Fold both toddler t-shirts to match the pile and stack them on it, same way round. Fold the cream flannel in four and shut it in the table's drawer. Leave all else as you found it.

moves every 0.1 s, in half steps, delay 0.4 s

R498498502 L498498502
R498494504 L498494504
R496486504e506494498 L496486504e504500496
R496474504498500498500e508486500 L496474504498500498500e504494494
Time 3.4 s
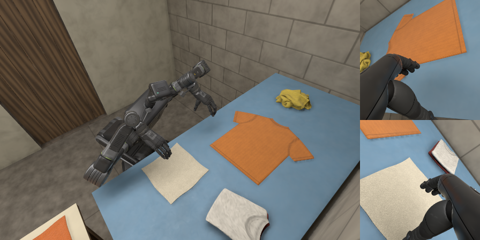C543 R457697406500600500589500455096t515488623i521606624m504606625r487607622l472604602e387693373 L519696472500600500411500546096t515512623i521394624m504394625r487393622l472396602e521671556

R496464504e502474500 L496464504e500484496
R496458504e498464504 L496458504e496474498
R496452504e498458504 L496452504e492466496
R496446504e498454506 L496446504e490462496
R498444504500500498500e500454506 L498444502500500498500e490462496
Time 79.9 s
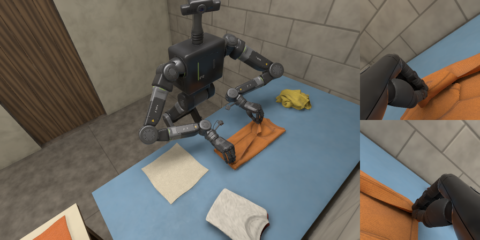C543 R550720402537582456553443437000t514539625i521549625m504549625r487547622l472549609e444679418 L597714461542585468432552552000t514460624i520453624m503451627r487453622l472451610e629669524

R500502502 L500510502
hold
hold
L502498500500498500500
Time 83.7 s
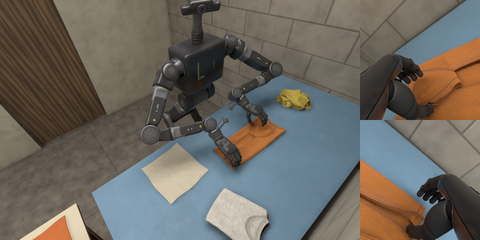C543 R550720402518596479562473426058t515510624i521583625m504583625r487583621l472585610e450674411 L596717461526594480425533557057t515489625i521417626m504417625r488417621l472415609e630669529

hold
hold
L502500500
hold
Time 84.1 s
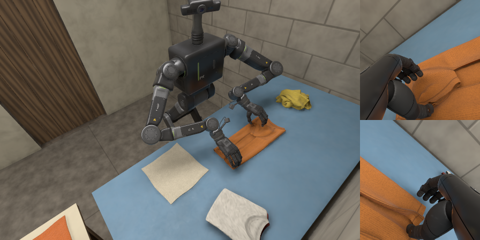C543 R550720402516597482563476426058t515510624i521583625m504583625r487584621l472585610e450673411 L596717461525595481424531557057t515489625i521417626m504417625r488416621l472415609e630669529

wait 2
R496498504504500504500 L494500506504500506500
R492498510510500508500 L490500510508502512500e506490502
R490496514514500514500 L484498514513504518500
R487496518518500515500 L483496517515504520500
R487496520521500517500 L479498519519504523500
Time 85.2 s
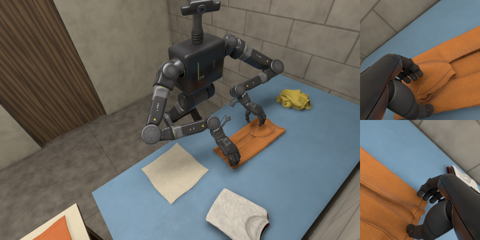C543 R547720407504600496564495424058t515510624i521583625m504583625r487584621l472585610e451671409 L592717466509599494422511562057t515489625i521417625m504417625r488416621l472415609e632667531

R481494525516500515500 L477492523517510519500
R483494523514500514500 L479490521517510517500
R485494520512500512500 L481490521514510516500e508482504
R489494516510500510500 L485490518512508514500
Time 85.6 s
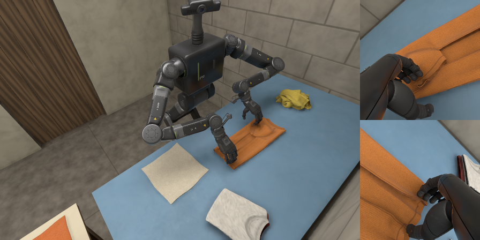C543 R543720412493599509564511424058t515510624i521583625m504583625r487584621l472585610e453669407 L587717470495600505426492567057t515489625i521417625m504417625r488416621l472415609e633665534

R490494512508500508500 L486490514508506510500
R494496508 L492494508504504506500
R496498504 L496496502502502502500
hold
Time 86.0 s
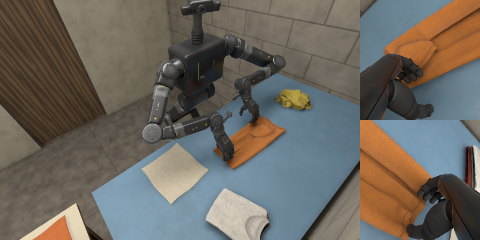C543 R540719416485597518562524426058t515510624i521583625m504583625r487584621l472585610e454668406 L582715475484597517433476570057t515489625i521417625m504417625r488416621l472415609e635662535

hold
hold
R500498500500496500500t500506500i500494500m500495500r500494500l500496500 L500496494498506500500t500495500i500505500m500506500r500506500l500506500
R500496502500492498500t500512500i500488500m500489500r500489500l500490500 L498492486496510498500t500489500i500511500m500511500r500511500l500511500
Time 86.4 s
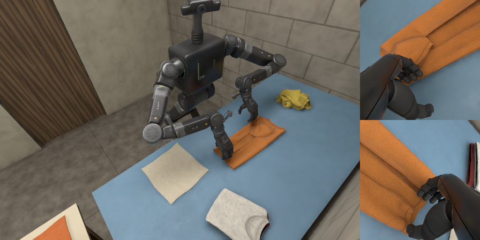C543 R539719417484597519562525426058t515510624i521583625m504583625r487584621l472585610e454668406 L582714476482597519434474570057t515489625i521417625m504417625r488416621l472415609e635662535

R500494502500490496500t500504500i500499500m500499500r500494500l500494500 L497488478494516496500t500497500i500501500m500501500r500506500l500505500
R500492502498488496500t501508500i500497500m500499500r500495500l500495499 L495488476494518496500t501492499i500504500m500501500r500505500l500505500
R498492502498486496500t500501500i500497500m500496500r500497500l500499500 L497486472494520498500t500498500i500504500m500504500r500503500l500503500
R498492502498484496500t500503500i500495500m500495500r500496500l500496500 L495486470492520498500t500496500m500505500r500504500
R498492502498482496500t500502500i500496500m500495500 L495484468490524496500t500498500i500504500m500505500r500502500
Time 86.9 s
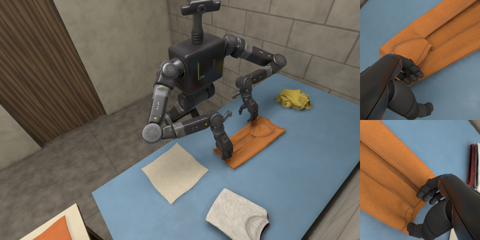C543 R539718417484597519565525428043t515518624i521575625m504576625r487576622l472578610e453667406 L581713474484597518437476574043t515483625i521424626m504425625r488424622l472423609e635661533

R500492502498482494500t500503500i500499500m501500500l500498500 L493484466490526496500t500494499i500503499m500501499
R498492504498480494500t501508499i500496500m500499500 L493484464490526496500t500499500i500501500m500501500
R498492504498480494500t500501500i500499500 L493484460490528496500
R498492504498478494500t500504499i500497499m500497499 L491484460490530494500
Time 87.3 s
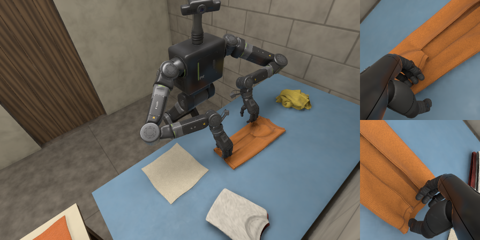C543 R539717417484597516572522435037t515521624i521572625m504573625r487572622l472575609e451666406 L581711468488598515447481583036t515479625i521428626m504427625r488428622l472426609e635659531

R498492504498478494500t499497501i500501500m500499500 L491486458488532494500e504484484
R498492504498478494500 L489488458488532494500
R498492504498476494500 L489490458488532496500
R498492504498476492500i500501500 L487492456488532496500
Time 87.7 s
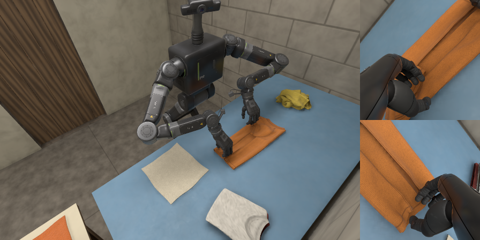C543 R539716417486598512581518445031t516525624i521570625m504572625r487571622l472574609e448664406 L579708460493599511464488592033t515477624i521429626m504428625r488428622l472426609e636657528

R496492504498476492500 L485494456490532496500
R496492506498474492500 L483496455494532498500
R496494504498474494500 L483498455496530500500
R498494504498474494500 L485500452498528502500
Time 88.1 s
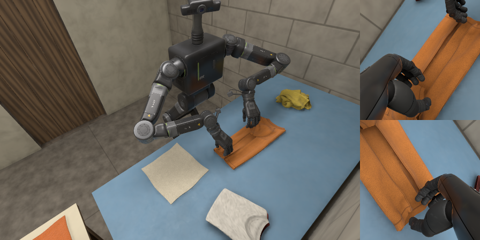C543 R538714418489599508591513460033t515523625i521570625m504571625r487571622l472574609e444661406 L577706450499600503488497599033t515477624i521429626m504429625r488428622l472426609e636655524

R498494504498474492500 L483500453498528502500
R496494506498474492500 L483498453498526500500e491484460
R496496506496474492500 L479498455498528500500e489484460
R496496506496474492500 L479498453498528500500e487484458
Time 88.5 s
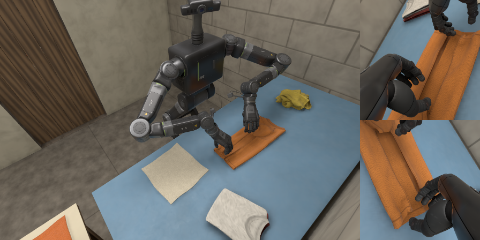C543 R538714418492600505597509477033t515523625i521571625m504571625r487571622l472574609e441659406 L573706441500600500509500600033t515477624i521429626m504429625r488428622l472426609e634654519

R498496504498474492500 L479502455498528502500e485488460
R498496504500474494500 L479502455498526502500
R498498504500472496500 L479502455498526502500
R498498508500470496500 L479504457498526500500
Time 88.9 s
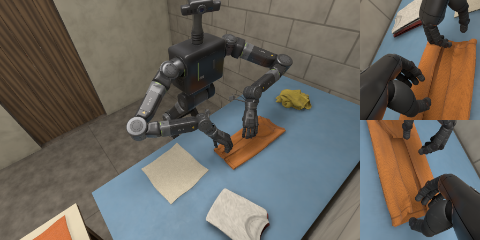C543 R537713419497600502600503492033t515523625i521571625m504571625r487571622l472574609e438656407 L570706432500600500525501597033t515477624i521429626m504429625r488428622l472426609e632651511

R498498508500470498500 L479504459498526500500
R498498508500470498500 L477506461498524500500
R498498508500472498500 L477506461498524502500
R500498506500472498500 L477506463498522500500
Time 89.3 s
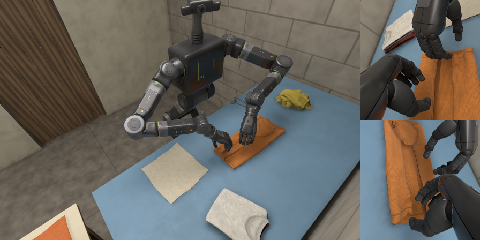C543 R537713420500600501599500511033t515523625i521571625m504571625r487571622l472574609e437654406 L565707423499600499543501590033t515477624i521429626m504429625r488428622l472426609e628649502

R500498508500474498500 L479506465498522500500
R500498508500474500500 L479508467498522500500
R498498510502476500500 L479508469498520502500
R500498508502478500500 L479508471498518500500
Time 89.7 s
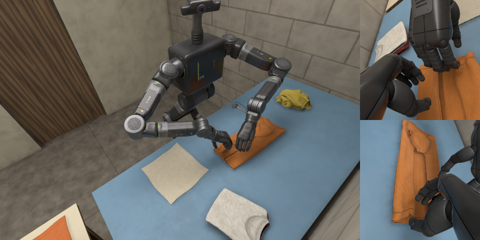C543 R537713421502600501595498531033t515523625i521571625m504571625r487571622l472574609e438653406 L561709414498600499558502582033t515477624i521429626m504429625r488428622l472426609e623649494

R500500506500480498500e510496494 L481508473498518500500
R500498506500480498500 L483508477498516500500
R500498506500482498500 L483508479500514500500
R500498508500484500500 L485508482500512500500e471504477
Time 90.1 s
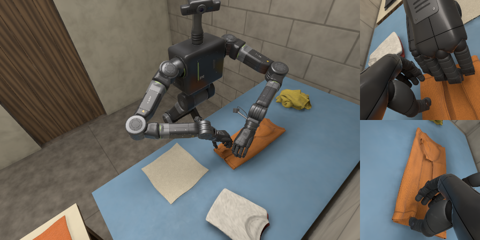C543 R536713422502600502588497547033t515523625i521571625m504571625r487571622l472574609e440654405 L556710407498600498569503573033t515477624i521429626m504429625r488428622l472426609e616651488

R500500506500488500500 L488506486498510500500
L492502492498506500500
R500498502500498500500
hold
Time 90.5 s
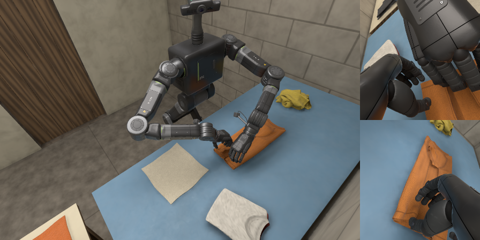C543 R537713423503600502581496558033t515523625i521571625m504571625r487571622l472574609e441653404 L553713402497600499576503565033t515477624i521429626m504429625r488428622l472426609e610653483

hold
hold
hold
L502496502
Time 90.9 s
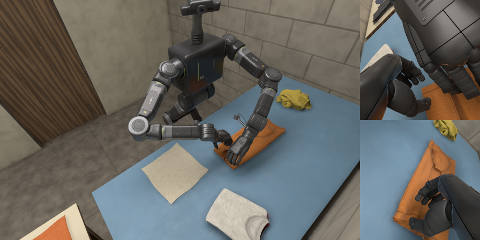C543 R536713423503600503579496562033t515523625i521571625m504571625r487571622l472574609e442654404 L551713400497600498579503562033t515477624i521429626m504429625r488428622l472426609e608653482

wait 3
R500504504t500503499r500498500l500498500 L502504502t500498500i500502500m500501500r500502500l500502500
R500512506t501508499i500498500m500499500 L500512502t501493498i500504499m500502499
R500520508t500502500i499500500m499500500 L498520502t500498500i500502500m500501500
R500524508t500505499i500498500m500498500 L496522502t500494499i500503499m500502500
R498526508500498500500t500497500i500499500 L498524502t500502500i500499500m500499500
R500524508 L498524502t500502500m500501500
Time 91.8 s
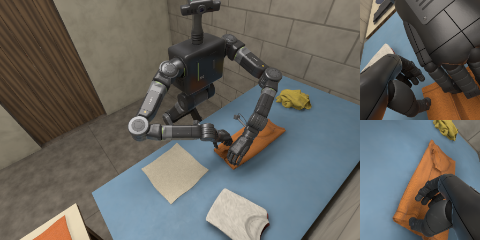C543 R536714423503600502579496561032t515524624i521571625m504571625r487570622l472573609e442654404 L552714400497600498578503562032t515476624i521430626m504429625r488429622l472427609e608654482

R500520506 L498522502
R500516506 L498518504
R500510504 L500508502
hold
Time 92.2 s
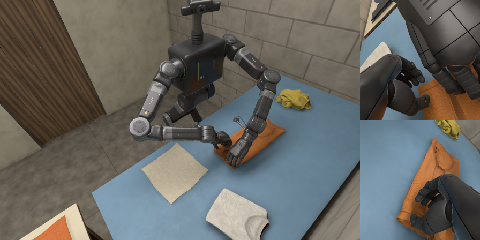C543 R536719424503600503578496562027t515527624i521569625m504569625r487569621l472572609e443656404 L551719400497600498578503562026t515473624i521432625m504430625r488430621l472428609e606657482

R500498502498500500500
hold
hold
hold
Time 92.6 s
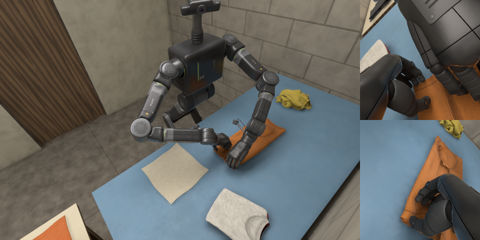C543 R536722425503600503578496562029t515525624i521569625m504569625r487569621l472572609e443657405 L551722400497600498579503562028t515475624i521431625m504431625r488430621l472428609e605659482

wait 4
R500498504 L500500504
R500500504
R500502504 L500502502
R500502502 L500504502r500502500l501502500
R500502502 L500504502t500496500i500502500m500501500r500506500l501506500
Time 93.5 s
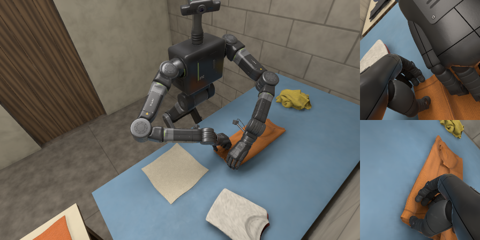C543 R536722425503600502578497562029t515525624i521569625m504569625r487569621l472572609e443657405 L551722400497600498578503562028t515475624i521431625m504431625r488430621l472428609e605659482

R502504502 L500504502t501492499i500503500m500502500r500505500
R502504504 L500502502r500504500l500504500
R500504504 L500502502t500496499i500503499m500502499r500503500l500503500
L500504502t499500500i500502500m500502500r500503500l500503500
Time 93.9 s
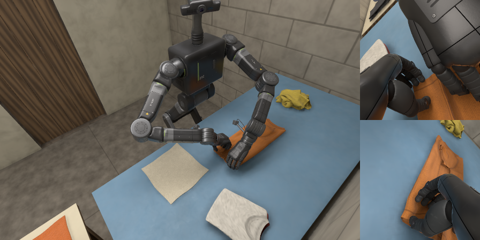C543 R536723425503600502578497562029t515525624i521569625m504569625r487569621l472572609e443658405 L551723400497600498578503562028t515475624i521431625m504431625r488431622l472429609e605659482

R500502502 Lt499502501i500501500
R500504502 L500504504t500503501i500499501
Li500499500m500501500r500501500l500501500
L502504504r500501500l500501500
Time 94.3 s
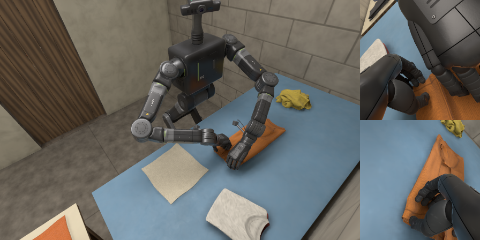C543 R536724425503600502578497562029t515525624i521569625m504569625r487569621l472572609e443658405 L551724400497600498578503562018t516468623i521435625m504433625r488437622l473435609e605660482

Rr500498500l500498500
Rt500504500i500498500m500499500r500495500l500494500 Lr500501500l500501500
Rt500507499i500496500m500498500 Lt500502501
hold
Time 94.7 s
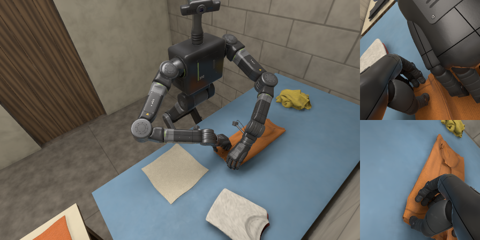C543 R536724425503600502578497562029t515525624i521569625m504569625r487569621l472572609e443658405 L550724400497600498578504562019t515469623i521435625m504435625r488439621l473437609e604660482

Rr500497500l500498500
Rt500504499i500497499m500497499r500497500l500498500 Lt500499500i500502500m500501500
R502502504t501508498i500494498m500496499 L504504504t500495499i500504500m500502500
R506502506t501509497m500496499l501498500 L506502506t501490497i500506499m500504499
R506500508i500495499r500499500 L506502506t501489496i500506498m500504499r500501500l500501500
